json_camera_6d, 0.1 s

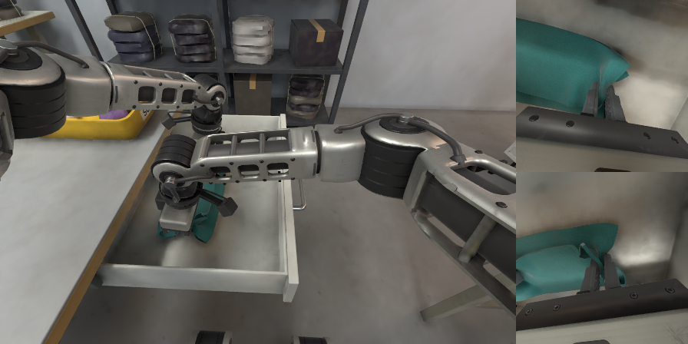R -154 113 482, -18 62 76, -7 77 -64, 9. L -147 -16 606, -20 73 65, 2 -66 75, 12. Base. Head 3 46. Camera 1064, 0 -70 -72
{"right": {"position": [-0.154, 0.113, 0.482], "rotation": [0.981, 0.168, 0.101, -0.066, 0.768, -0.637], "gripper": 0.009}, "left": {"position": [-0.147, -0.016, 0.606], "rotation": [-0.980, -0.164, -0.113, 0.025, -0.663, 0.748], "gripper": 0.012}, "base": [0.000, 0.000, 0.000], "head": [0.051, 0.800]}

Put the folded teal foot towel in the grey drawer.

{"right": {"position": [-0.154, 0.115, 0.482], "rotation": [0.980, 0.172, 0.104, -0.066, 0.767, -0.638], "gripper": 0.006}, "left": {"position": [-0.147, -0.017, 0.608], "rotation": [-0.980, -0.164, -0.113, 0.025, -0.664, 0.748], "gripper": 0.007}, "base": [0.000, 0.000, 0.000], "head": [0.049, 0.800]}
